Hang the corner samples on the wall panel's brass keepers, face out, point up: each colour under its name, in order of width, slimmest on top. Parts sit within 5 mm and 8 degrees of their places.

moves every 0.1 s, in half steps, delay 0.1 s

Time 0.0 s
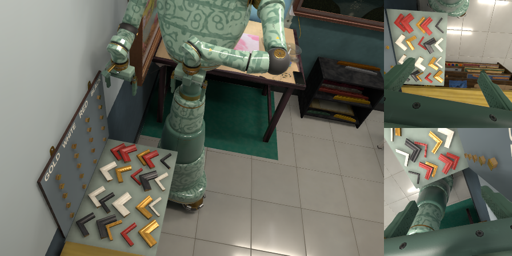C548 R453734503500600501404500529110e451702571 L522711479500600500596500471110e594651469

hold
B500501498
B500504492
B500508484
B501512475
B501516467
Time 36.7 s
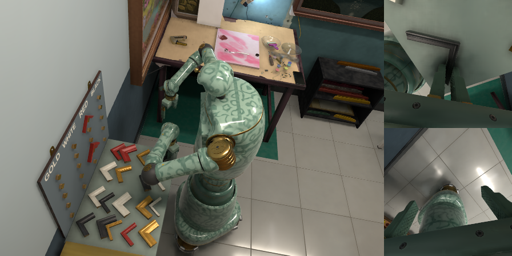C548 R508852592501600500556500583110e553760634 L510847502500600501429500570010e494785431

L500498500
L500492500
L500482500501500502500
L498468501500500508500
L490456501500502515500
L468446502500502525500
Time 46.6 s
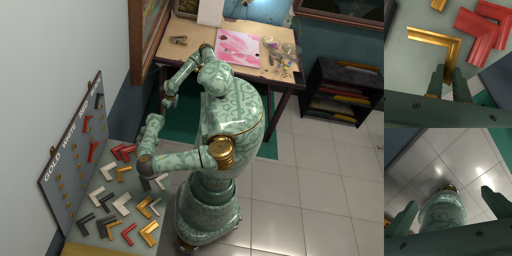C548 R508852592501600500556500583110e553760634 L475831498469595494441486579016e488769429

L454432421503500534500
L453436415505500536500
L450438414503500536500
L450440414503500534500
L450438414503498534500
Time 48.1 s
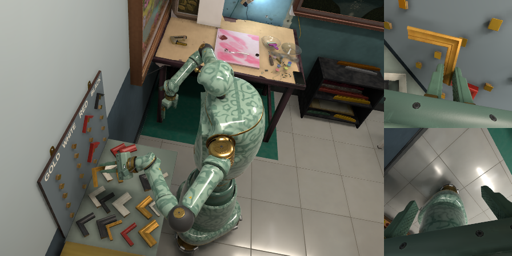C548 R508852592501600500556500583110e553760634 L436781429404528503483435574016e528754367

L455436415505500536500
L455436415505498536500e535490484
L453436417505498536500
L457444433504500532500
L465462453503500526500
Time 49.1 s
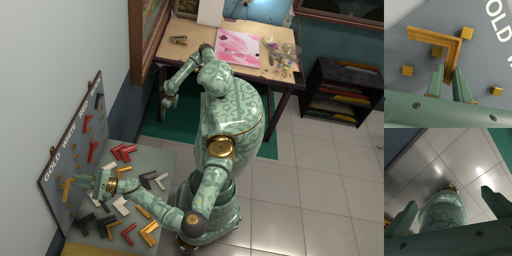C548 R508852592501600500556500583110e553760634 L420762404401490504510429570016e535754364

L462506504
L458506505
L470504504
L486506502
L494508500
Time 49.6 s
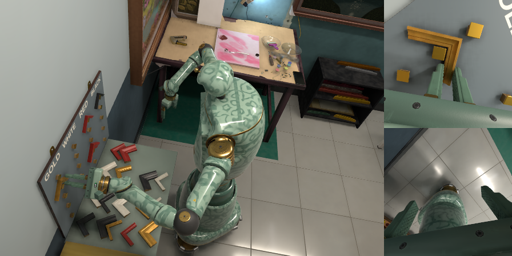C548 R508852592501600500556500583110e553760634 L413764405400490503509429570016e529756366

L496514501
L496514501
L496510501
hold
L496504501
hold
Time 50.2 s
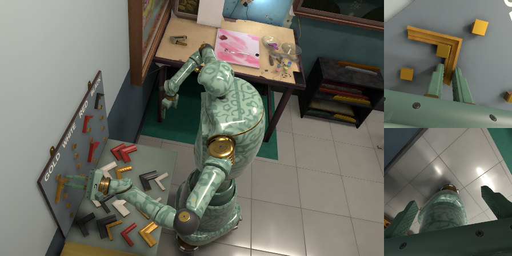C548 R508852592501600500556500583110e553760634 L413766405401490503509430571016e528757367

L496504501500500500510
L498502501500500500509
hold
L504494501
L508494500
L512496499
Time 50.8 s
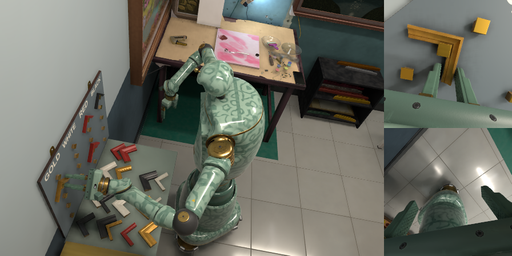C548 R508852592501600500556500583110e553760634 L413766405401490503509430571025e528757367

L518500497502500499500
L534500495500500494500
L546504494500500485500
L552510494500500475500
L555520496500500467519
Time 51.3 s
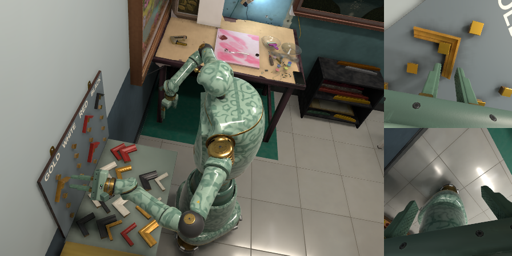C548 R508852592501600500556500583110e553760634 L421766404400497503504429570025e537753363

L559530497498502463500
L565538497498502461500
L569546496498500461500
L570552498498500461500
L572560499500502461500
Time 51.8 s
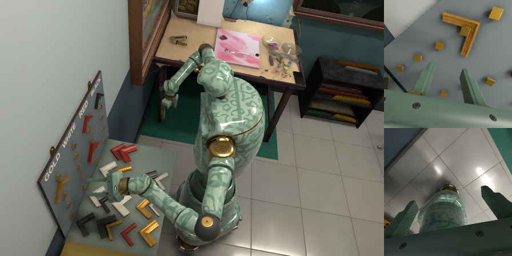C548 R508852592501600500556500583110e553760634 L438776403405531502480433571044e550749359

L576564498500502461500
L576568498500500463500
L576570498498500463500
L578574498498500461500
L579576500500500461500
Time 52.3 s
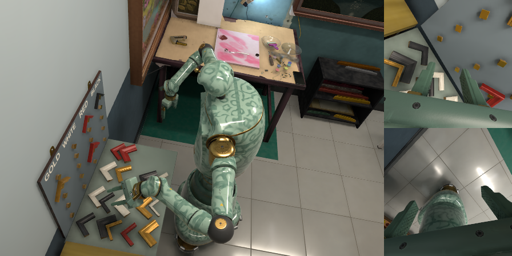C548 R508852592501600500556500583110e553760634 L456792403419558503461442572044e558748358

L577574500500500461500
L576574498498500461500
L574574499498500461500
L572572499498500461500
L566566501498500461500
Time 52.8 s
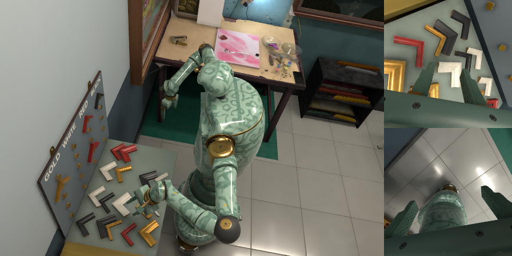C548 R508852592501600500556500583110e553760634 L478814402447585502443462573044e563748358

L562562500500500461500
L560558501500500461500
L556552500498500461500
L548546500498500461500
L540540502498500463500
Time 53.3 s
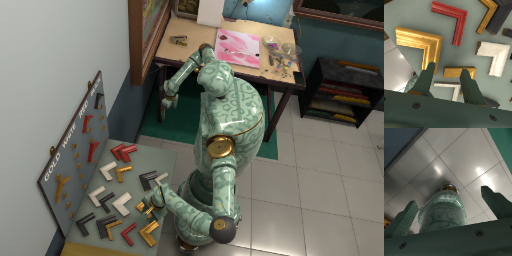C548 R508852592501600500556500583110e553760634 L493828402476597501434483573044e559749358

L527532501500500469500
L516524500500500477500
hold
L502502499
L500500500500500500500
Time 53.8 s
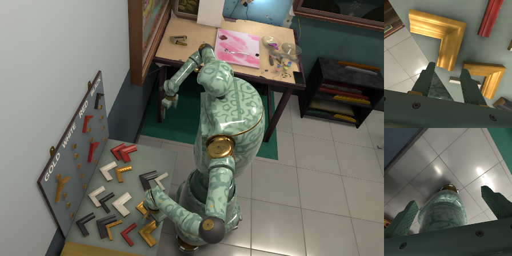C548 R508852592501600500556500583110e553760634 L499836402500600501432499573044e551753359

L500500500
L500502500
L501512496
L500526492498498499500
L498536494
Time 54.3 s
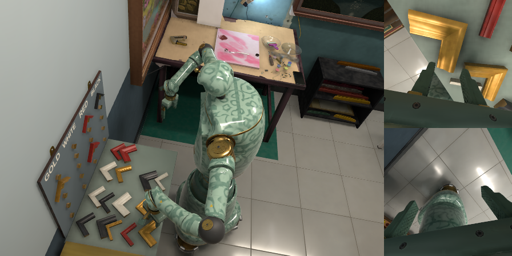C548 R508852592501600500556500583110e553760634 L499839402500600500431500573044e550754360

L499538498500500500500
L500532500
L502522499
hold
L500502500
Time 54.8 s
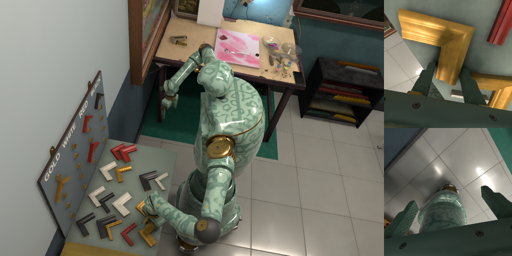C548 R508852592501600500556500583110e553760634 L499846401501600500431500573044e548756360

hold
hold
L500498500500500500460
L500498500500500500460
L500498500500500500464
hold
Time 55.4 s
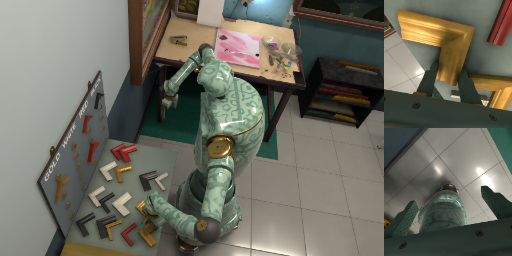C548 R508852592501600500556500583110e553760634 L499846401501600500431500573035e548756360

hold
L500492500
L500482500501500502500
L498468501500500508500
L494458502500500515500
L484454500502500524500
L471458501503502534500
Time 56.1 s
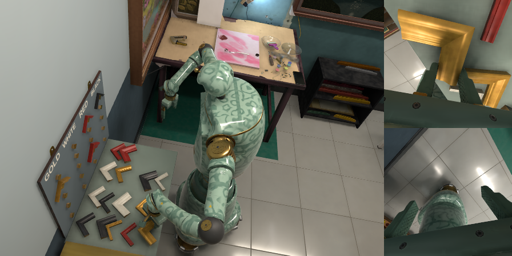C548 R508852592501600500556500583110e553760634 L498840401495600500432496573035e552753359

L459464503502502539500
L449468503502502539500
L438472502504502538500
L430474502504502540500
L424478504503502541500
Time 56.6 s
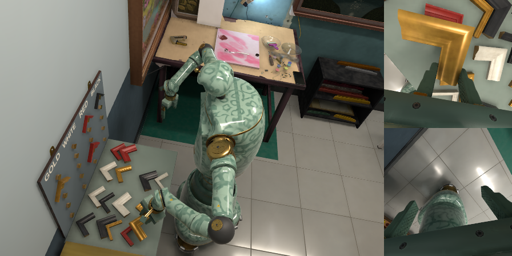C548 R508852592501600500556500583110e553760634 L485830402460591504439470574035e559750358

L418482503503502541500
L414484502502500539500
L411486501502500539500
L409486501503502541500
L410488503503502541500
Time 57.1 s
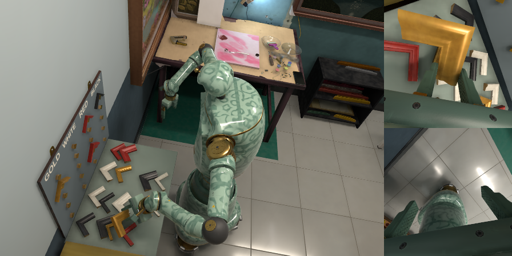C548 R508852592501600500556500583110e553760634 L465826403433574506453451573035e553753359

L410490503504502540500
L412490503504500540500e452534515
L416490504502500539500
L421488505503502541500
L426488503503502541500
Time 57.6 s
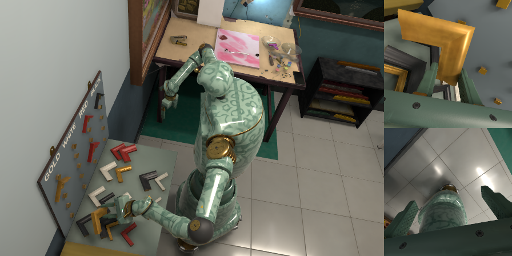C548 R508852592501600500556500583110e553760634 L441823404411545510475436573035e541762363

L435488503503500541500
L443486503503500541500
L451486503504500538500
L463488502504500532500
L473494501502500524500
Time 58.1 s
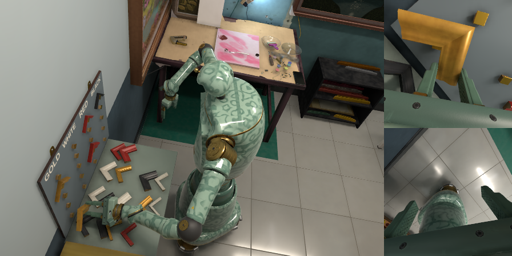C548 R508852592501600500556500583110e553760634 L423820406401508513503429571035e532778371

L486496502
L496498501
hold
hold
L480508503498502501500
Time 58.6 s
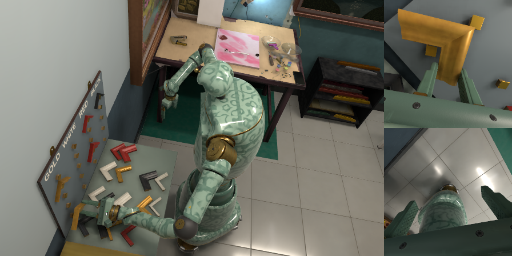C548 R508852592501600500556500583110e553760634 L421819406401500513509429570035e531780373

L460514506
L458510507498500501500
L470504504
L484504502
L494510500
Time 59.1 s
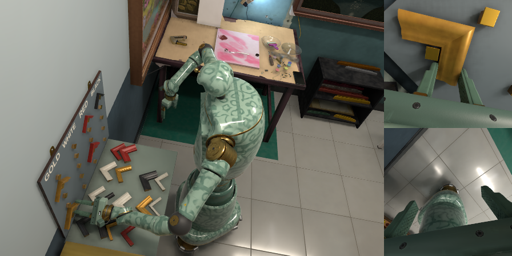C548 R508852592501600500556500583110e553760634 L413821407401500513510430571035e525783378

L496514499
L496512501
L496506501
hold
hold
L496504501500500500510
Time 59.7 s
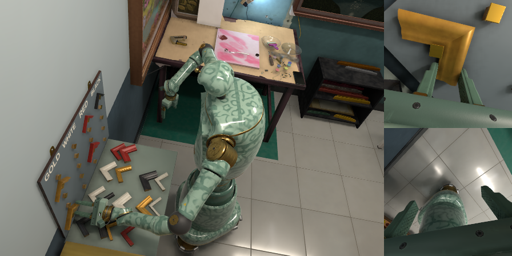C548 R508852592501600500556500583110e553760634 L413823407401500513510431571035e525784379

L498502501
L500498500501500502500
L508494498
L514496498
L520500497499500498500e510488489
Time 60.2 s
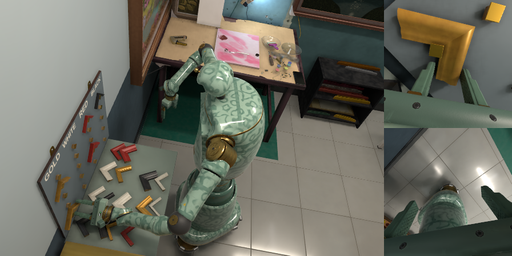C548 R508852592501600500556500583110e553760634 L414823407401499514510431571045e525784378

L532502496500500492500
L547502496498500486500
L555506504498500476500
L560510515496500468484
L566510530496500462500
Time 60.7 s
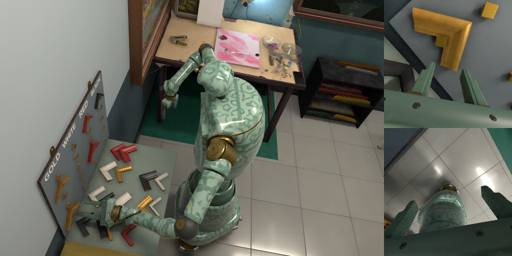C548 R508852592501600500556500583110e553760634 L426825407402516513498431573042e533777370

L571512541496500460500
L576512552496502462500
L580514561496502462500
L583514569496500460500
L584514575496500460500e480486503
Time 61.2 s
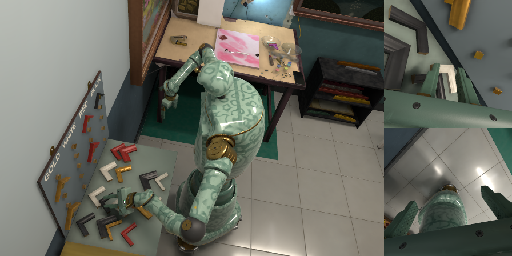C548 R508852592501600500556500583110e553760634 L447828421414550511474439575029e536768366

L587514578496500460500
L585512577494500460500
L585512579494500460500
L585510579496500460500
L585510579496500460500
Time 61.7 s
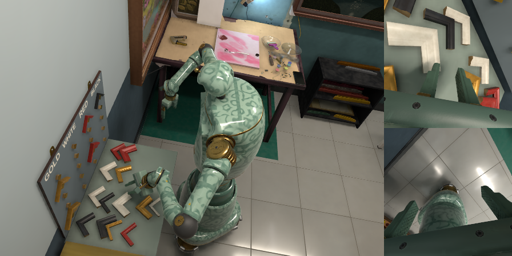C548 R508852592501600500556500583110e553760634 L470832442437578508455456577029e527770371

L585508577494500462500
L586508574494500462500e429522560
L585506571496498460500
L583506563496498460500
L579504556496498462500
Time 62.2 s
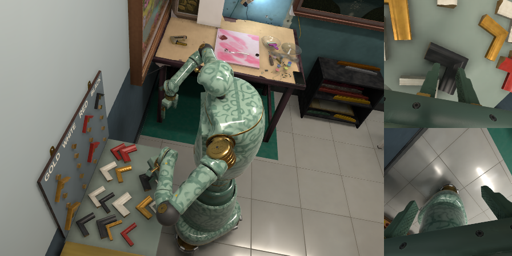C548 R508852592501600500556500583110e553760634 L493834461469595504443478579029e510776386

L570504546494498462500
L559506536494498462500
L542510524496498468500
L523512515498500478500
L510508506499500488500
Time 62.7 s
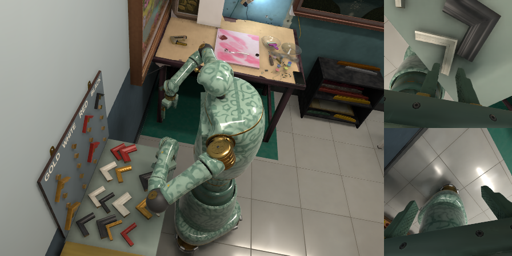C548 R508852592501600500556500583110e553760634 L507836469497600500439499579029e502777396

hold
hold
L501514502502498499500
L501530504
L501538502
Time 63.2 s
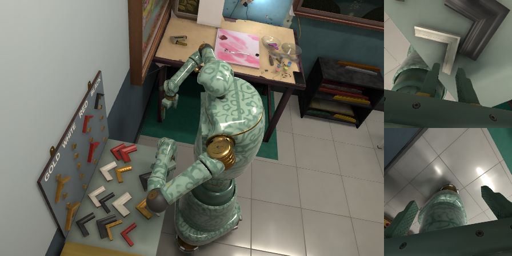C548 R508852592501600500556500583110e553760634 L507840469500600500438500578029e503779397

L501538502
L500532500
L500522500
L502510499
hold
